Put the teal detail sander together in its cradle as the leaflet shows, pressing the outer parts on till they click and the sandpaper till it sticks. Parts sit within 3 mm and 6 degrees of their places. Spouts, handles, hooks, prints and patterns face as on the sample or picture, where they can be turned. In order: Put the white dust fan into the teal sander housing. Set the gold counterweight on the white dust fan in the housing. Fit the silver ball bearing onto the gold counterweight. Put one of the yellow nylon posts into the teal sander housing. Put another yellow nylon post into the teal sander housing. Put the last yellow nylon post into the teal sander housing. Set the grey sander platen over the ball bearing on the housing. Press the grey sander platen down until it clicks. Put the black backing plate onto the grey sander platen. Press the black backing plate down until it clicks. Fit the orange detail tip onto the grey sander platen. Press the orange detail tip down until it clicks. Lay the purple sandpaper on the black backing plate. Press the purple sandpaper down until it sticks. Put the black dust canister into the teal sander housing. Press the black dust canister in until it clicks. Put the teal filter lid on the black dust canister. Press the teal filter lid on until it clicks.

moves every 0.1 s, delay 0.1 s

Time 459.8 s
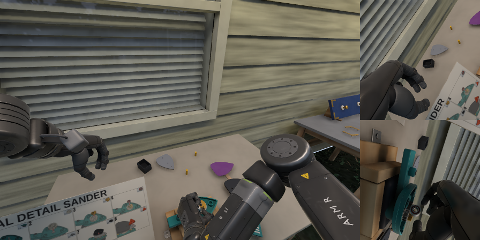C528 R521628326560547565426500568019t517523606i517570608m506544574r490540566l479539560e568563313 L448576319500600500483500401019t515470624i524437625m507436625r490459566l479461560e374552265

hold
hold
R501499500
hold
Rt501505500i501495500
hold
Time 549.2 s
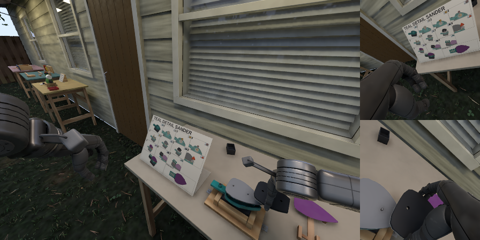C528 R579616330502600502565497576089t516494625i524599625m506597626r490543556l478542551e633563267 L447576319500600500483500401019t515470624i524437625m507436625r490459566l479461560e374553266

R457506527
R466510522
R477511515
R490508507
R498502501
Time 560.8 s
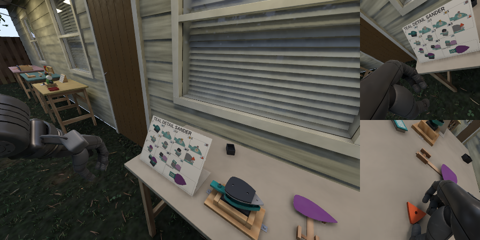C528 R669652289496600503420495560028t516517607i516577607m507543575r490540566l479540560e640567237 L447576319500600500483500401019t515470624i524437625m507436625r490459566l479461560e373553266

hold
R499493500
R499488500
R499484501
R499484500
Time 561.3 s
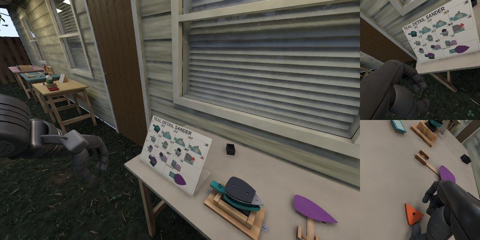C528 R669649289496600503420495560028t516517607i516577607m507543575r490540566l479540560e640567234 L447576319500600500483500401019t515470624i524437625m507436625r490459566l479461560e373553266

R500488500
hold
hold
hold
hold
hold
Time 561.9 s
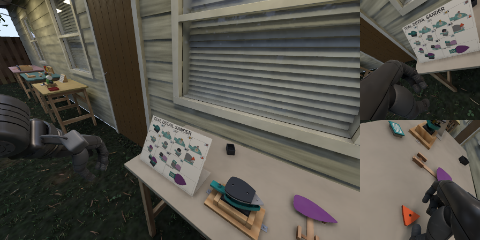C528 R669646289496600503420495560028t516517607i516577607m507543575r490540566l479540560e640568231 L447576319500600500483500401019t515470624i524437625m507436625r490459566l479461560e373553266

R498499501
hold
R498499500
hold
hold
R499498501
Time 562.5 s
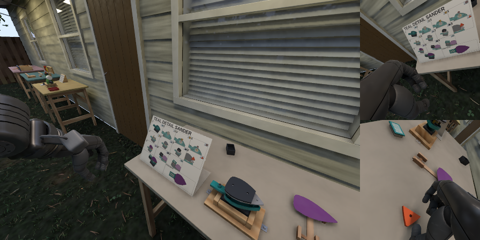C528 R669646289496600503420495560028t516517607i516577607m507543575r490540566l479540560e640568230 L447576319500600500483500401019t515470624i524437625m507436625r490459566l479461560e373553266

R499499501
R499504501
R500510501
R500513501
R499512501
R499507501
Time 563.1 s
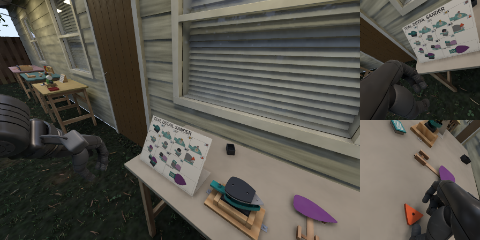C528 R669650289496600503420495560028t516517607i516577607m507543575r490540566l479540560e640567234 L447576319500600500483500401019t515470624i524437625m507436625r490459566l479461560e373553266

hold
hold
hold
hold
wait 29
R499506500
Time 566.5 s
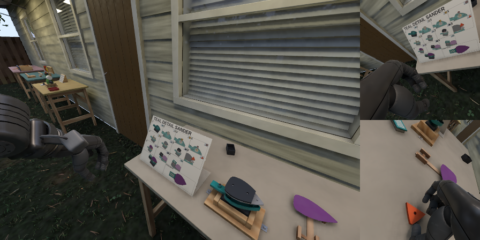C528 R669652289496600503420495560028t516517607i516577607m507543575r490540566l479540560e640567237 L447576319500600500483500401019t515470624i524437625m507436625r490459566l479461560e373553266

R499514499
R499516499
R499513501
R499507501e495529490 Le499490495
Re500503501
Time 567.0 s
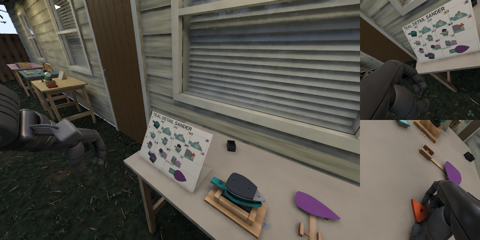C529 R669653287496600503420495560028t516517607i516577607m507543575r490540566l479540560e640567235 L447571317500600500483500401019t515470624i524437625m507436625r490459566l479461560e374551265

Re495516496 Le498492497
R498502500500499501500
hold
hold
hold
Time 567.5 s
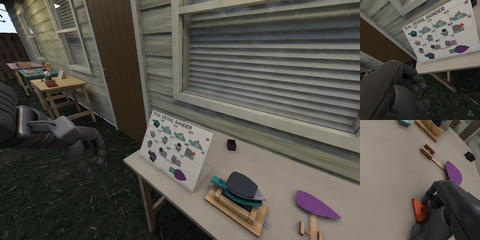C529 R670652287496600503420495560028t516517607i516577607m507543575r490540566l479540560e641567235 L448570317500600500483500401019t515470624i524437625m507436625r490459566l479461560e374547263

R498500500t501505500i500495501
hold
R498500501500500500500
Rt501504500i501495500
R497499500i501494499
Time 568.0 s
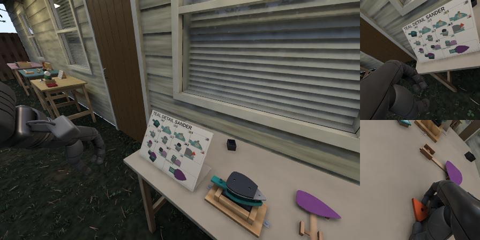C529 R669652287497600503420495560022t516521606i517572608m507543575r490540566l479540560e640567235 L447570317500600500483500401019t515470624i524437625m507436625r490459566l479461560e373547263

R498499500
Rt500498500i500499499m500500499
Rt500501499i500497498m500500498r500501498l500500499
Rt500504499i501495498m500500497r500500497l500500497
R498496500m500500497r500500497
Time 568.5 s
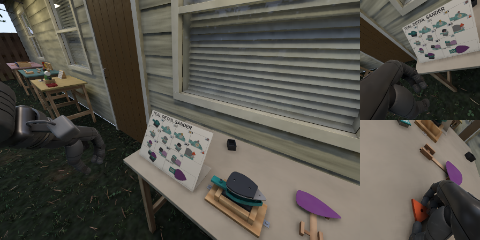C529 R669652286496600503420495560020t516521606i517568607m507543573r490540565l479540559e640567234 L447570316500600500483500401019t515470624i524437625m507436625r490459566l479461560e373547263

R497491501t501506499i501494499m500500497r500500497l501500497
R495483502i501493498m500500497r500500497
R492476504501500501500m500500497r500500497l501501498
R485469506501500502500m500500497r500500497l500500498e499501475
R476462510500501502500
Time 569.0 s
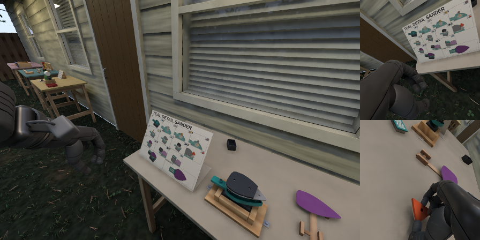C529 R667645287495600504420494560018t517523607i517569608m507543568r490540561l479540555e640568227 L447570317500600500483500401019t515470624i524437625m507436625r490459566l479461560e373547263

R467459514500501502500m500500497r500501497l500500498
R461460517501501502500
R458465518501500502500m500500497l500501498
R455470520501500502500
R452474521501501503500t499505498m500501498r499501499
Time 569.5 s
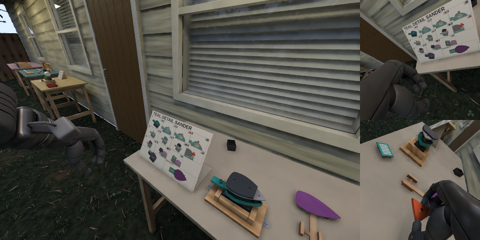C529 R649626295493600505421491560018t517523607i517569608m507543564r490541558l479541552e639569215 L447571317500600500483500401019t515470624i524437625m507436625r490459566l479461560e373547263

R451478522501501503500
R450481522m500502499l500501499
R449484523501500502500r500501499
R448486523502501503500
R449489522
